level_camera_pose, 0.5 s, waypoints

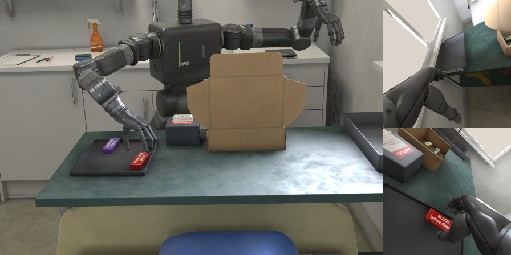R -193 570 1522, 0 100 1, 98 0 -18, 60, tips 15 9 125, 21 84 126, 4 83 126, -12 84 122, -28 85 111. L 529 328 2035, 0 100 0, -45 0 89, 96, tips 15 12 123, 21 -106 124, 4 -106 125, -13 -107 122, -28 -104 102. Base. Camera 628, -1 32 95, 100 4 0
R452642631500600501598500482060t500500500i500500500m500500500r500500500l500500500 L632582759500600500455500589096t500500500i500500500m500500500r500500500l500500500 B500500500

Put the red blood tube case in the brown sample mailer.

R450649631500600500598500482045t500510499i500491499m500493499r500494500l500495499 L632582758500600500455500589096
